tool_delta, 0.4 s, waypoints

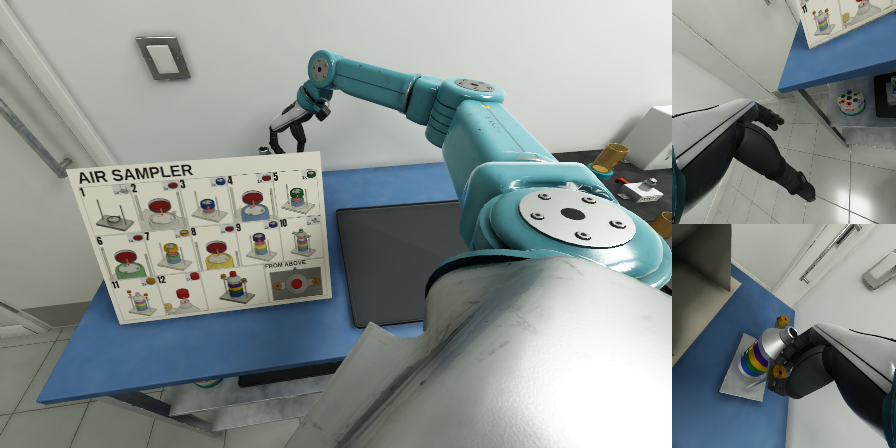R -117 360 593, 1 100 0, -99 1 16, 21, tips 14 28 125, 21 64 126, 4 64 126. L -353 469 -57, 5 100 -4, 79 -6 -61, 96, tips 15 12 123, 21 -106 124, 4 -106 125. Base. Head -53 46. Camera 1361, 0 72 70, 100 0 0

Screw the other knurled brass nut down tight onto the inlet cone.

R500501501500500573483t502516496i499490497m500496498 L500500500 B500500500
